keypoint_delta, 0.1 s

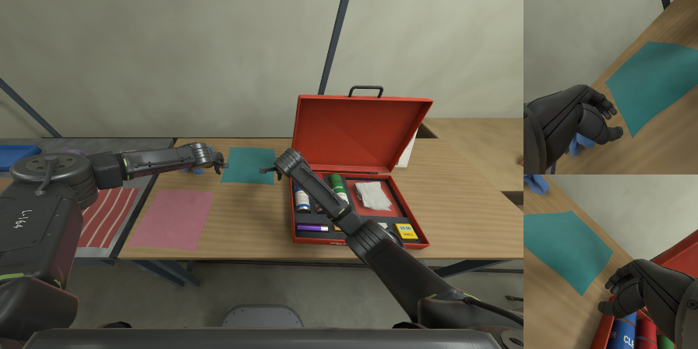R 72 541 470, 1 100 3, 3 -3 100, 23, tips 13 21 105, 18 57 105, 3 57 105, -10 57 102, -23 59 92. L -176 545 503, 0 100 4, -6 4 -100, 22, tips 13 -22 104, 18 -56 105, 4 -57 105, -10 -57 102, -23 -59 92. Base. Head 0 49. Camera 636, 0 75 66, 100 0 0

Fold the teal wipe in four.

R467518528497500490499501499t500500500i500500500m500501501r500501500l500500500 L509520528500498490500500499t500501500i500500500m500500500r500500500l500500500 B500500500 E501500
